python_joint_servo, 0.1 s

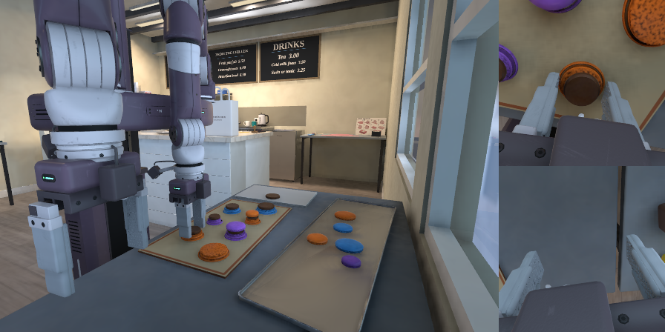R joints 39 39 21 121 -9 -1 -30, 286 -374 120, 1 0 -100, 0 -100 0, 94. L joints -61 49 38 94 33 -1 28, 212 -84 29, 0 1 -100, 0 -100 -1, 49. Torso joints 810. Base. Camera 554 -580 285, -36 91 -18, 93 37 0
right.servo_j([0.688, 0.686, 0.358, 2.105, -0.162, -0.019, -0.530])
right.gripper.move(0.094)
left.servo_j([-1.068, 0.850, 0.657, 1.648, 0.584, -0.013, 0.486])
left.gripper.move(0.049)
torso.move(0.810)
base.move(0.000, 0.000, 0.000)

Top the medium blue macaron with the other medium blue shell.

left.servo_j([-1.069, 0.847, 0.647, 1.660, 0.585, -0.013, 0.486])
